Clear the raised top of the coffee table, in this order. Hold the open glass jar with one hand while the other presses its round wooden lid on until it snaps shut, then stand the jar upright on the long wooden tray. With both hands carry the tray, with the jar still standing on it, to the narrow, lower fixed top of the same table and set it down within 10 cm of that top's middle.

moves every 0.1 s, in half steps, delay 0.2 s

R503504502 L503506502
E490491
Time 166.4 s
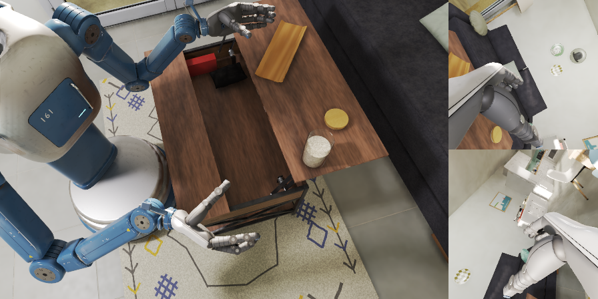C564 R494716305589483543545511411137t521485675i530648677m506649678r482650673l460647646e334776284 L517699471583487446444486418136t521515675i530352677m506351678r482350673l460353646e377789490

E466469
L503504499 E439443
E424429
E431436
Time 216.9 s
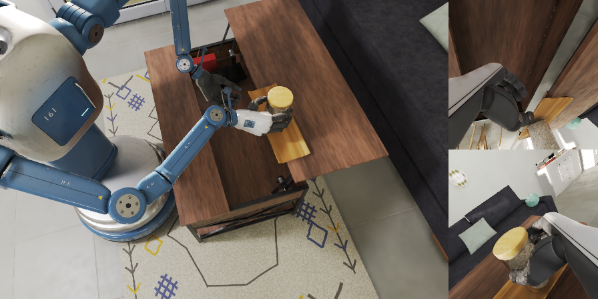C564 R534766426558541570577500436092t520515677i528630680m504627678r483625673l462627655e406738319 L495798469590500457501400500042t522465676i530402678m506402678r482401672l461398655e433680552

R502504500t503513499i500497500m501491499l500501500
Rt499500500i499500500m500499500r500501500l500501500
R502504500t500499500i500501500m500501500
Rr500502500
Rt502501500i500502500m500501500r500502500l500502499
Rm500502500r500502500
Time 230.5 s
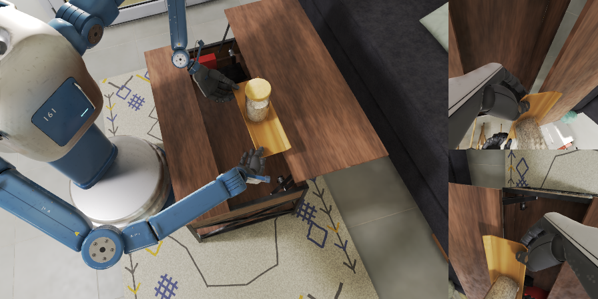C564 R514788386533519592512596476000t524560675i530584678m506574676r483574672l461577655e394734286 L491787469590498456496400498000t523437674i531415679m506417677r482421672l461418655e434670551

R400512522e444510444 L403514523t498484493i498518493
R399518516e441514447 L402520519498500498500
R399524514e439516451 L405524517
R402528513e438520455 L405532513
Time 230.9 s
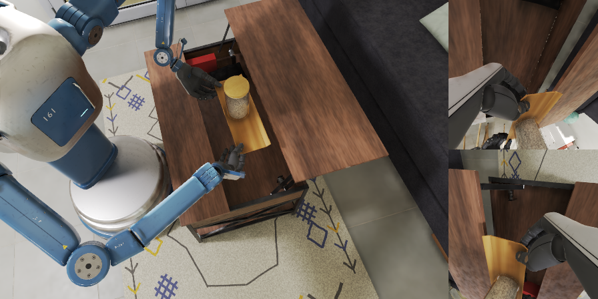C564 R494789391533519592512596476000t524560675i530584678m506574676r483574672l461577655e385736276 L470789474590498456496400498000t523437674i530415679m506417677r482421672l461418655e434671552

R402534511502500500500t493519492e433524458 L406536511
R405538507e430526461 L406540509
R405540503e426526464 L407542506
R406544501e423526468 L407544506
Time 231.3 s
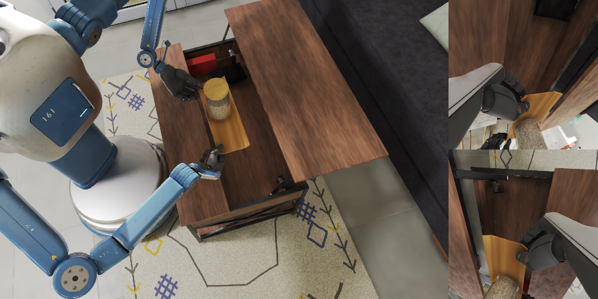C564 R475794393533519592511596476000t524560675i530584678m506574676r483574672l461577655e373741269 L453794477590498456497400498000t522437674i529415678m505417677r482421672l461418655e431681554

R406544501e420528470 L407544506500500498500t498485494m501507497
R407542504e418528473 L407544506
R407542504e415528475 L407544504
R406542501e411526476 L407544506
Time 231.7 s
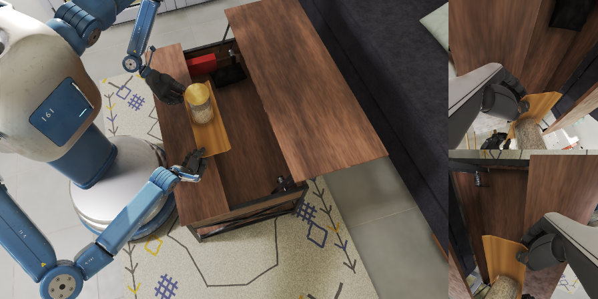C564 R453803394534519592511596476000t523560675i530584678m506574676r483574672l461577655e360748264 L430803478589497455496400498000t522437674i529415678m505417677r482421672l461418655e423696556

R406544501t492518492e408526479 L407544506
R408542502e408522481 L409542506
R410542502500500498500e403522484 L411542506
R416540501e389532496 L415540505
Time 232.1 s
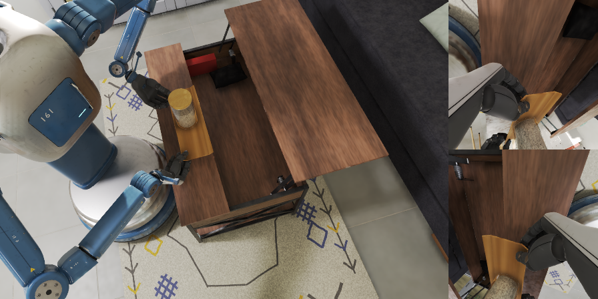C564 R433811395533519592511596476000t523560675i530584678m506574676r483574672l461577655e345754262 L411811479589497455496400498000t522437674i529415678m506417677r482421672l461418655e412711558

R422536502e376540507 L422536504
R433530501e372538517 L430532504
R441528500e378534520 L440530504
R451524500e392524517 L450524504
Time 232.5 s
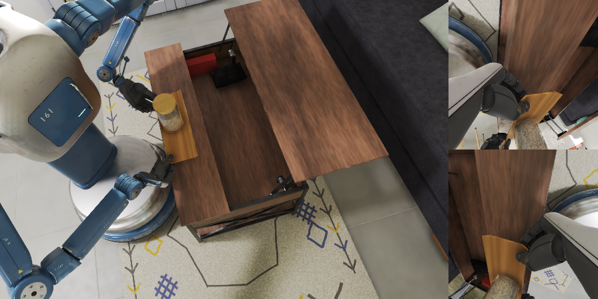C564 R415819396533519592511596476000t523560675i530584678m506574676r483574672l461577655e327762263 L393819479589497455496400498000t522437674i529415678m506417677r482421672l461418655e400722557

R459522500 L458520504
R470516498 L469516504500500498500
R480512498 L477512501
R490508498 L489508502
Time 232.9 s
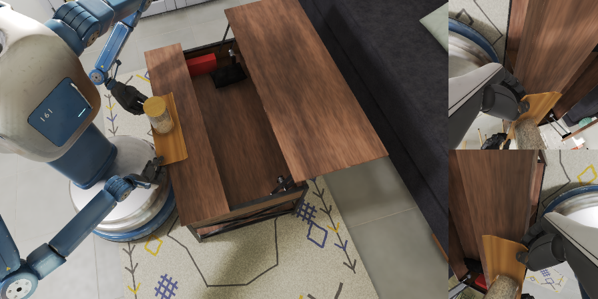C564 R404824396533519592511596476000t523560675i530584678m506574676r483574672l461577655e309768268 L382823480589497455496400498000t522437674i529415678m506417677r482421672l461418655e392729556

hold
R502500498 Lt497486494m500508497
hold
R502502498t492518493m500494497 L502504502
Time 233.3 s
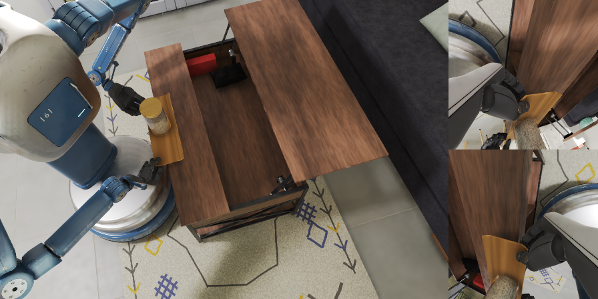C564 R400826396533519592511596476000t523560675i530584678m506574676r483574672l461577655e306768268 L378825480589497455496400498000t522437674i529415678m506417677r482421672l461418655e390731556

R502516498 L502514502
R502528498 L502528502
R504536499500502500500 L504536501498500500500
R504536499500502502500 L504536501498500502500
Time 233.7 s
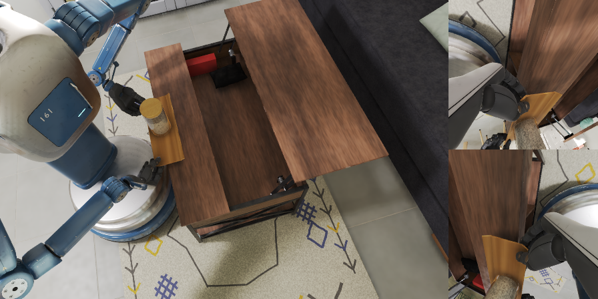C564 R400827396533519592511596476000t523560675i530584678m506574676r483574672l461577655e306768268 L378826480589497455496400498000t521437674i529415678m505417677r482421672l461418655e390731555

R502532498499500504500 L504530503499500504500
R502524498499500504500 L502526502499500504500
R504520499497500504500e493494493 L502520500499498504500
R502518498497500504500e493494493 L502518500499498504500
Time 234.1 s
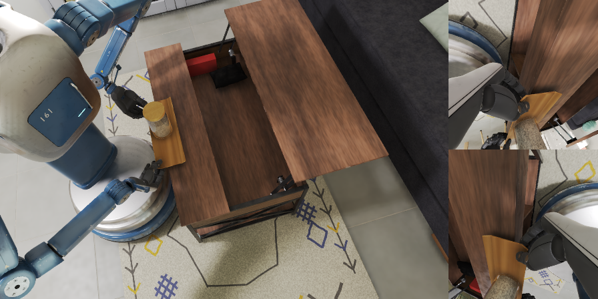C564 R400834396533520592509597476000t523560676i530584678m505574676r483574672l461577655e306769270 L378833480589499455498400499000t521437674i529415678m505417677r482421672l461418655e388734554

Re489492492 L504512503
R502506498 L504506503
hold
hold
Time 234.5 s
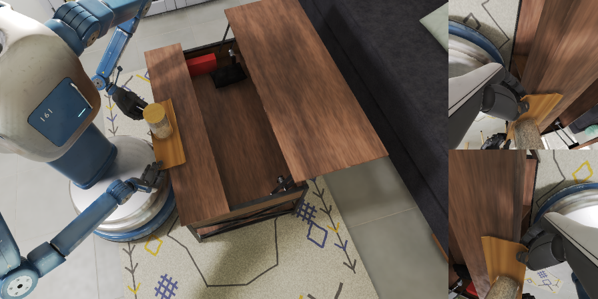C564 R400837396532522592506597475000t522560676i530584678m505574677r483574672l461577655e308770270 L378836480589501455500400499000t521437674i529415678m505417677r482421672l461418655e388735554

R502504498t495513494i499486495m501495497 L502504500t498490496i500514495m501506497
Rt498504498i500495498m500498499 Lt499497499i500505499m500502499
Rt500499500i500501500m500501500 Lt500501500i500499500m500499500
Rr500501500l500501500 Lr500499500l500499500
Rt499499500m500501500r500502500l500502500 Lt500501500i500499500m500499500r500498500l500498500
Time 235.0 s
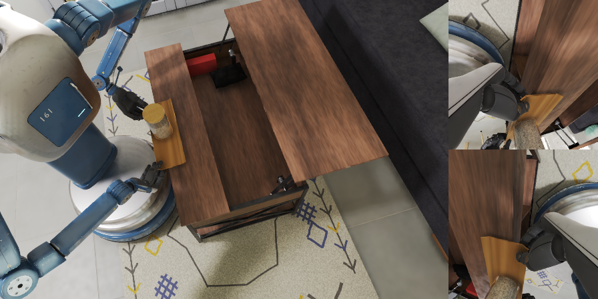C564 R400837396533522592507597475000t523559675i530584678m505575677r483574672l461577655e308770270 L378837480589501455500400499001t521438674i529415678m505417677r482421672l461418655e388735553

Rt499499500i500500499 Lt500501500m500499500r500498500l500498500
Rt499497500i500502500m500502500r500504500l500504500 Lt500503500i500498500m500497500r500496500l500496500
Rt499490501i500506500m500508500r500509500l500508500 Lt500511501i500494499m500493500r500491500l500492500
Rt499487501i500510500m500515501r500514500l500508500 Lt500517501i500490499m501489500r500489500l501490500
Rt500486501i500511500m500515501r500514500l501509500 Lt500519502i500489500m501488501r500488500l500490500
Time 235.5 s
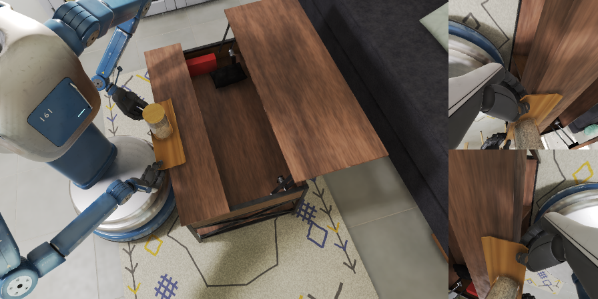C564 R400837396533522592507597475004t522557676i530587678m505577677r483577672l461580655e308770270 L378837480589500455500400499005t521440674i529412679m505414677r482418672l461415655e388735553

Rt500487500i500510500m500512501r500512500l501511500 Lt500515501i500492500r500490500l500490500
Rt500490500i500507500m500508500r500509500l500511500 Lt500509501m500497500
Ri500503500l499510500 Lt500505500i501500500
Rt500497500i500499500 Li500502500m500501500
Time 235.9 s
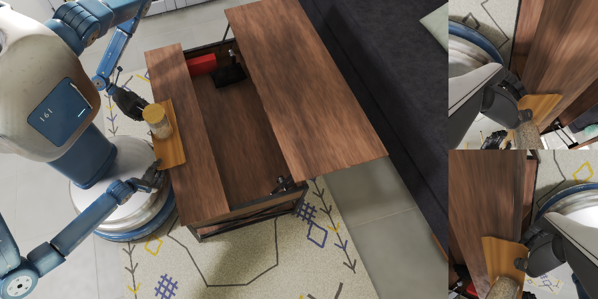C564 R400837396533522592507597475031t521543677i530598678m505592678r482591672l462590655e308770270 L378837480589500455500400499035t521458676i529402678m506402678r482406672l462404655e388735553

Lm500501500
Ri500497500
Ri500497500 Li500501500
hold
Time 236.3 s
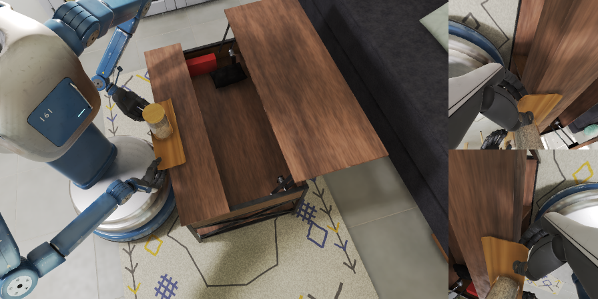C564 R400837396533522592507597475043t521535677i530600678m505598678r482599672l461602655e308770270 L378837480589500455500400499042t521465676i530401678m506401678r482401672l461399655e388735553

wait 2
R502504498 L500502502
R498502487 L486502509
R493502474 L468502518e482506500
R489500465 L454500523
